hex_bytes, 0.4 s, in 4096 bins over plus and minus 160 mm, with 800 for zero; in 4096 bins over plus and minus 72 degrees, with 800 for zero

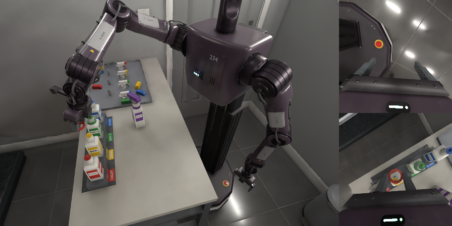R -366 550 512, -31 95 7, 19 -1 98, 40. L 471 1180 568, 1 100 1, 64 0 -77, 110. Base. Camera 1625, 0 69 72, 100 0 0

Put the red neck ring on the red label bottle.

7F87FD7F87FE8027FFFCC7FF80780480080080000085A98A8E6
